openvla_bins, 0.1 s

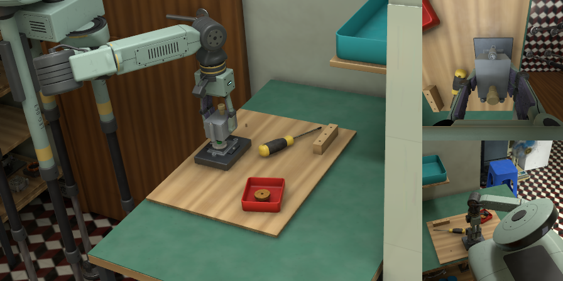R 24 -46 1792, 12 85 52, -84 -19 51, 51. Base. Camera 1008, -11 -85 -52

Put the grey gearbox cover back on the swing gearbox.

128 129 128 128 128 128 89 128 128 128
